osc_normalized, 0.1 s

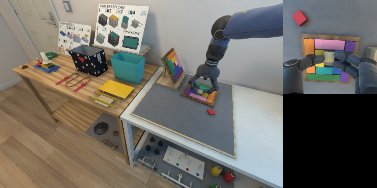R 797 -108 45, 0 0 -100, 24 97 0, 23, tips 0 -25 159, 15 21 161, -15 21 160. Base. Camera 135 25 528, 70 26 -66, 35 -94 0

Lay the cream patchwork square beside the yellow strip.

[0.000, 0.000, 0.000, 0.000, 0.000, 0.000, 0.89, 0.000, 0.000, 0.000, 0.000, 0.000, 0.000, 0.000, 0.000, 0.000, 0.000, 0.000, 0.000]
